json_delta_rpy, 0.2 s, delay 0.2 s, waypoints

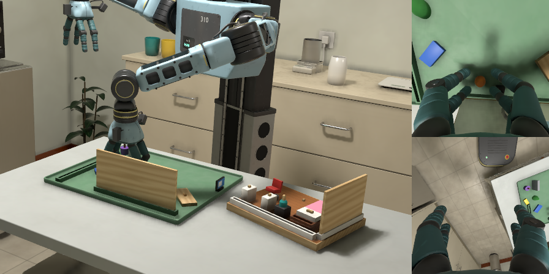R 432 -197 294, 0 0 -100, 0 100 0, 112, tips 19 -66 131, 19 66 131, -19 66 131, -19 -66 131. L 538 260 51, -5 -2 -100, -44 90 1, 34, tips 19 25 131, 19 -25 131, -19 -24 131, -19 25 131. Base. Camera 1240 1401 577, -61 -73 -31, -78 63 6

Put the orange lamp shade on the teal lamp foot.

{"right": {"position": {"x": -0.4, "y": 0.6, "z": 0.2}}, "left": {"position": {"x": 1.5, "y": 0.6, "z": -2.8}, "rotation": {"roll": -0.1, "pitch": -0.3, "yaw": 0.0}, "index": {"index_x": 0.0, "index_y": -0.1, "index_z": -0.1}, "middle": {"middle_x": 0.0, "middle_y": 0.0, "middle_z": -0.1}, "ring": {"ring_x": 0.0, "ring_y": 0.1, "ring_z": -0.1}}, "base": {"forward": -0.1, "left": 0.4, "turn_left": 0.0}}
